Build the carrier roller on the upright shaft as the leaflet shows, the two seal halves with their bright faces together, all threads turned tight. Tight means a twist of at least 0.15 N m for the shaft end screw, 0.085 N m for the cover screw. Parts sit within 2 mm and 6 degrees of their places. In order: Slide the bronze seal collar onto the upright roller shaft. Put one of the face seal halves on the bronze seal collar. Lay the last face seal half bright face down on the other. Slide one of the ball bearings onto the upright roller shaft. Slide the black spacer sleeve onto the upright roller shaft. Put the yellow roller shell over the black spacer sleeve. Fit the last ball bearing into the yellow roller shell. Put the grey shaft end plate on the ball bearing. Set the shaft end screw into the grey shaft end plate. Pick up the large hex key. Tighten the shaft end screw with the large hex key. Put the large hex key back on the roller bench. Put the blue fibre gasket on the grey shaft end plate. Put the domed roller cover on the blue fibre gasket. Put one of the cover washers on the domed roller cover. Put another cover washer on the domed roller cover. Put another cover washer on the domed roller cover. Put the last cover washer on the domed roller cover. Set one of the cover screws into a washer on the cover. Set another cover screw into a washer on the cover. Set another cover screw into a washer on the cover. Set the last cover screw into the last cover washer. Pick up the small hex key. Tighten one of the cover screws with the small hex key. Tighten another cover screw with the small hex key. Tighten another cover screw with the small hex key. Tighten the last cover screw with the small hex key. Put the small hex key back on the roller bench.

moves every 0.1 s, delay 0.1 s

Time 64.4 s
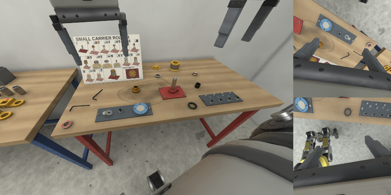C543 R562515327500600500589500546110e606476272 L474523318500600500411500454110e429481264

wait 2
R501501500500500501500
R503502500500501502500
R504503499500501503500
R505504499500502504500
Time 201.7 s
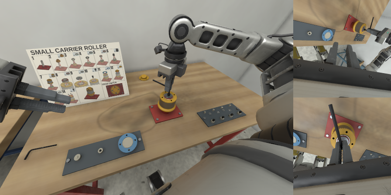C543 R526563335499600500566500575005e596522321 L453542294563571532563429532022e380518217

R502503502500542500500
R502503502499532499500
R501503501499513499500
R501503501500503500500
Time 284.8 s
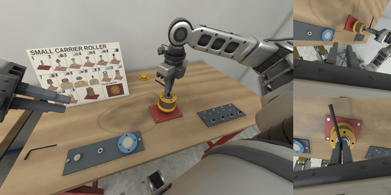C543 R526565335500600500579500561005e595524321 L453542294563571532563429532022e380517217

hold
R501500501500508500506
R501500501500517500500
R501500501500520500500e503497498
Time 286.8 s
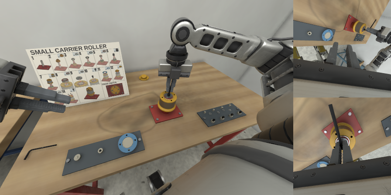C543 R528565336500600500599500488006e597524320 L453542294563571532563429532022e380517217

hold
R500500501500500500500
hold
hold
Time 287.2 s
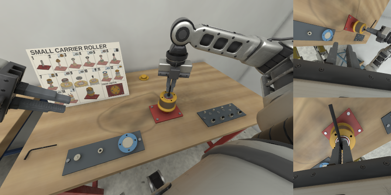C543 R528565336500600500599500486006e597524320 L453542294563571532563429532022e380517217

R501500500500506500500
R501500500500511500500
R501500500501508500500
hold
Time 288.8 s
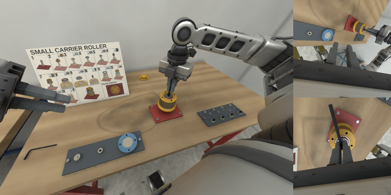C543 R529565335500600500574500432006e598523319 L453542294563571532563429532022e380517217

R501499499500519500500
R501499499500517500500
R501499500500511500500
hold
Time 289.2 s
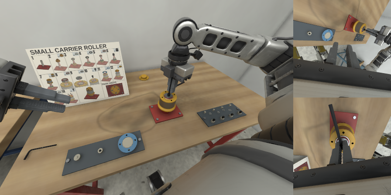C543 R530565335500600499556499417006e598523318 L453542294563571532563429532022e380517217

hold
R500499500501505500500
R501500500501510500500
R501500500500508500500
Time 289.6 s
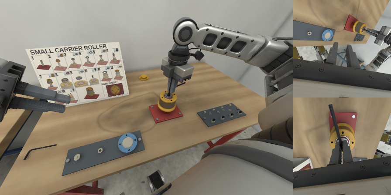C543 R530565335500600500549500413006e599523318 L453542294563571532563429532022e380517217

hold
hold
R500500500500506499500
R501500500501511499500
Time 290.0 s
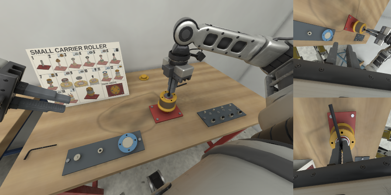C543 R530565334500600499544499410006e599523318 L453542294563571532563429532022e380517217

R501500500501508500500
hold
hold
R500500500500506500500
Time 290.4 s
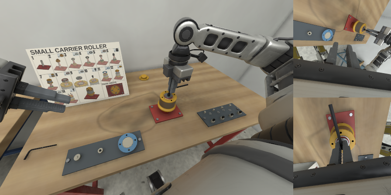C543 R530565334500600500537500407006e599523318 L453542294563571532563429532022e380517217

R501500500500511500500
R501500500500508500500
hold
hold
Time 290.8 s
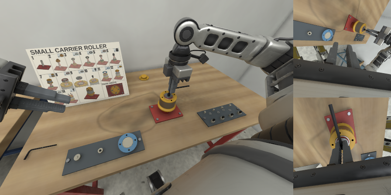C543 R530565334499600499527500404006e599523318 L453542294563571532563429532022e380517217

R500500500500505499500
R500500500500510499500
R501500500500508500500
hold
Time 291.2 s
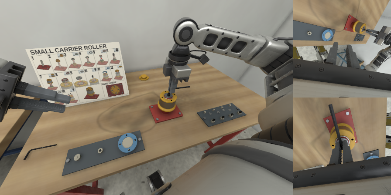C543 R530565334500600499517499402006e599523318 L453542294563571532563429532022e380517217

hold
R500500500501497499490
R500500501501495499500
R500500501500495500500
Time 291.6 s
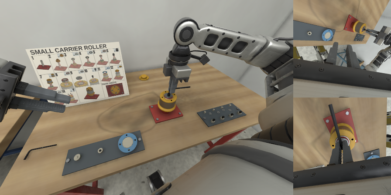C543 R530565334500600500520500402006e599523318 L453542294563571532563429532022e380517217

hold
hold
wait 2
R500496500
R500492500501497500500
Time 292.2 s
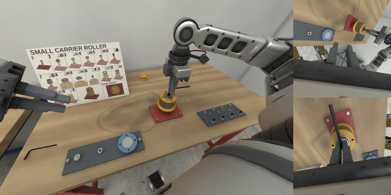C543 R530565334500600499522499403005e599523318 L453542294563571532563429532022e380517217

R500494502500480500500
R499498502500461500500e498497501
R498500503500451500500
R497500503500448500500
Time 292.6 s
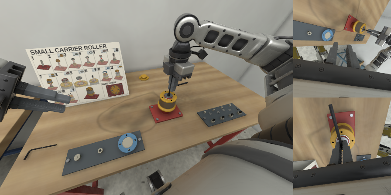C544 R530562335500600500557500418005e598522319 L453542294563571532563429532022e380517217

R497500502500446500500
R497500501500446500500
R496500500500446500500
R496500500500446500500e495499503
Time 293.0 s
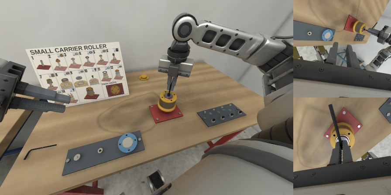C543 R528562336500600500599500483005e597523320 L453542294563571532563429532022e380517217

R496500500500446500500e497497502
R497500499500446500500
R497500498500446500500
R497500497500446500500
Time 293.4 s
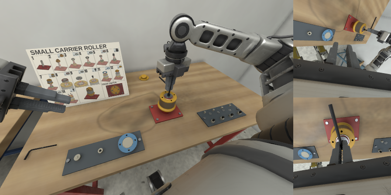C543 R527563335500600500581500559005e595523321 L453542294563571532563429532022e380517217

R498500497500446500500
R499500497500446500500
R499500496500447500500e500500500
R499500496500450500500e502497499
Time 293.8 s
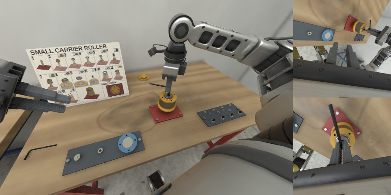C543 R526563334500600500514500599005e595524321 L453542294563571532563429532022e380517217

R500500498500468500500e502498499
R501501499
R500502500
R500502500500501500500
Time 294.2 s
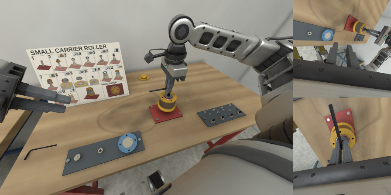C543 R526563333500600500476500597005e595524321 L453542294563571532563429532022e380517217

R500504500500502500500
R500505500500504500500
R500504501500505500500
R500502501500506500500
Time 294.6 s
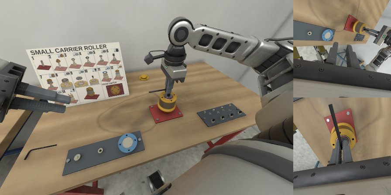C543 R526565333500600500480500598005e595524321 L453542294563571532563429532022e380517217

hold
hold
R500500501500510500506
R500500502500519500500
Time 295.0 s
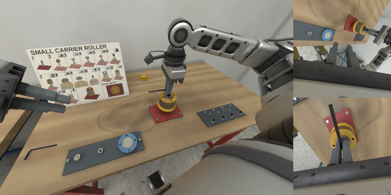C543 R526565333500600500486500599005e595524321 L453542294563571532563429532022e380517217

R500500502500522500500
R500500502501522500500
R500500502501520500500
R501500502500519500500
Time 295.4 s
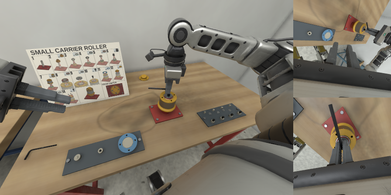C543 R526565334500600501518500598006e595524321 L453542294563571532563429532022e380517217

R501500502500519500500
R501500502500518500500
R500500501500511500500
hold
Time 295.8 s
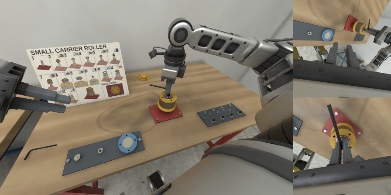C543 R526565334500600500542500591006e595525321 L453542294563571532563429532022e380517217

hold
R500500501500504500500
R500500501500507500500
hold
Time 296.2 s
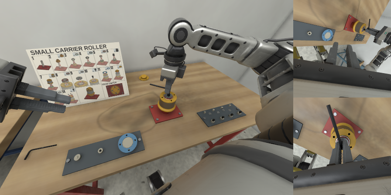C543 R526565334500600501546499589006e595525321 L453542294563571532563429532022e380517217

R500500501500502500506
hold
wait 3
R500500500499497500490
R500500500499493500500
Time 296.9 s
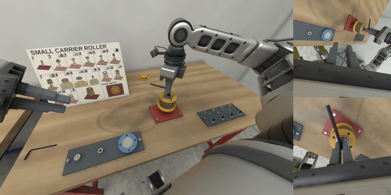C543 R526565335500600501547499588006e595525321 L453542294563571532563429532022e380517217

R500499500500494500500
R500499500501496500500
R500498500500497500500
R500497500500497500500
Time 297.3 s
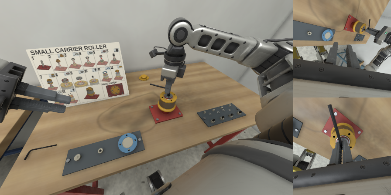C543 R526565334500600501540500592005e595525321 L453542294563571532563429532022e380517217

R500496500
R500496500500498500500
hold
hold
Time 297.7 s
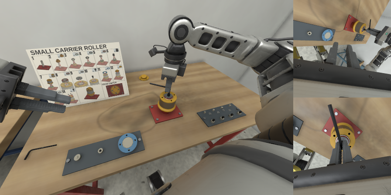C543 R526563334500600500537500593005e595524321 L453542294563571532563429532022e380517217

hold
R500488500 L511501506
R498478499501497499500 L521503511
R486482497506484499500e485490509 L524504512
